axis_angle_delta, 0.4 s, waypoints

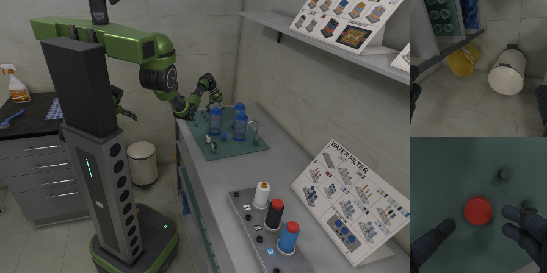R 681 -200 62, 0 0 -100, -22 98 0, 52, tips 0 -35 146, 12 34 147, -12 34 146. L 300 256 36, 41 -17 -90, -51 78 -37, 126, tips 0 75 145, 12 -74 147, -12 -74 147. Base. Camera -690 -847 883, 74 38 -56, 48 -88 4

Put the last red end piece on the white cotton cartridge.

right position: 0.0 -0.1 -3.7; gripper: 5.3; thumb: 0.0 -0.1 0.0; index: 0.0 0.0 0.0; middle: 0.0 0.0 0.0
left position: 0.0 0.0 0.0; rotation: 0.89 -0.46 0.03 0.1
base: 0.0 0.0 0.0
